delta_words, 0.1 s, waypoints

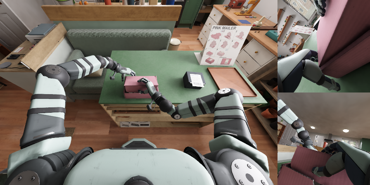R 4 474 352, -76 47 44, 0 -69 72, 47, tips 13 9 104, 18 69 105, 3 69 106, -11 70 102. L -78 549 478, 10 99 2, -96 10 -24, 81, tips 12 10 103, 18 -81 106, 3 -90 105, -11 -90 102. Base. Head 0 57. Camera 1440, 0 84 54, 100 0 0

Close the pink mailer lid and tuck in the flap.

R left 2 down 8 near 4 tipnear 4 tipleft 1 close 14t499505500i500500500m500500500r500500500 L left 1 cw 1t501499501i501504501m500500500 B499500500 E500496
